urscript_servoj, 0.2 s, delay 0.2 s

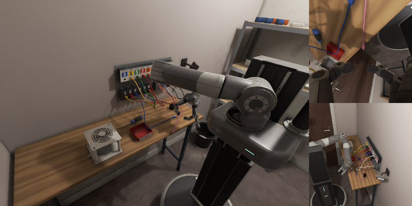R joints 62 89 -69 124 -32 -136 -80, -1 -349 944, 58 1 -81, -46 83 -32, 31, tips 0 -28 158, 30 125 157, 0 26 160, -30 124 158. Torso joints 920. Base. Camera 661 139 1562, -54 -64 -55, -79 61 7
servoj([1.0787, 1.5488, -1.1986, 2.1593, -0.5666, -2.3805, -1.3990])
rq_move(203)
set_thumb([0.000, -0.028, 0.158])
set_index([0.030, 0.125, 0.157])
set_middle([0.000, 0.026, 0.160])
set_ring([-0.030, 0.124, 0.158])
set_torso([0.920])
set_base([0.000, 0.000, 0.0000])

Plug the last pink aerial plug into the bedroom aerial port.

servoj([1.0849, 1.6650, -1.0952, 2.0867, -0.4284, -2.3385, -1.6161])
set_thumb([0.000, -0.029, 0.158])
set_ring([-0.030, 0.125, 0.157])
set_base([0.000, 0.000, 0.0001])
